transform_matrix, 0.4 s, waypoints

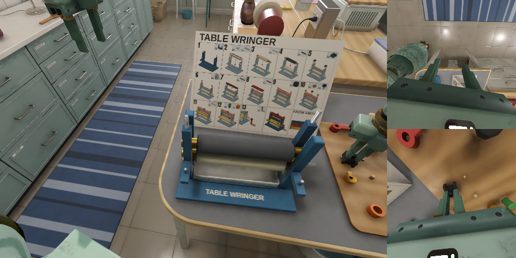R 632 -260 44, 0 -1 -100, -12 -99 1, 11. L 496 463 286, 0 1 -100, 100 5 0, 54. Base. Head 25 49. Camera 170 33 494, 60 28 -75, 42 -91 0
right matrix: 0.993 -0.118 -0.003 0.632 -0.118 -0.993 -0.010 -0.260 -0.002 0.010 -1.000 0.044; gripper: 0.011
left matrix: -0.050 0.999 -0.005 0.496 0.999 0.050 0.009 0.463 0.009 -0.004 -1.000 0.286; gripper: 0.054
base: 0.000 0.000 0.000
head: 0.430 0.847

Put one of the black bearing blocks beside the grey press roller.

right matrix: 0.994 -0.110 -0.003 0.633 -0.110 -0.994 -0.011 -0.260 -0.002 0.011 -1.000 0.066; gripper: 0.000
left matrix: -0.050 0.999 -0.005 0.496 0.999 0.050 0.009 0.464 0.009 -0.004 -1.000 0.286
